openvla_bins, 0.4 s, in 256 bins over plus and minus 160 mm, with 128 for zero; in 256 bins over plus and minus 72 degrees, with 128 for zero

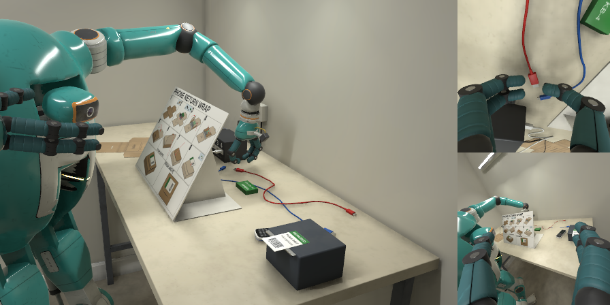R -238 -51 562, 53 -18 83, 79 44 -42, 126, tips 0 -75 146, 12 74 147, -12 74 147. L 44 32 1337, -13 90 40, -73 19 -65, 24, tips 0 21 129, 12 -20 130, -12 -20 130. Base. Camera 497, 1 -95 -32

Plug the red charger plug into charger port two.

128 128 128 128 128 128 255 128 128 128 128 128 128 128 128 128 128 140 134 129 101 122 49 128 128 128 128 128 128 128 128 128 128 128 128
